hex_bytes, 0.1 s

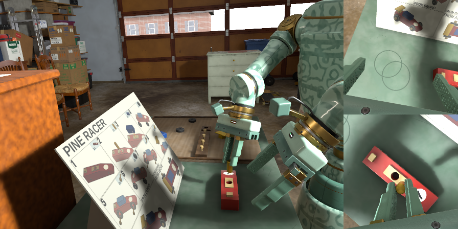R 141 349 664, -26 94 -23, -66 0 75, 15. L 144 278 437, -65 75 13, 20 0 98, 110. Base. Camera 1175, -2 30 95, 100 6 0

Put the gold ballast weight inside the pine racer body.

8007FB80B800800800FFF800800800800800800000800800800
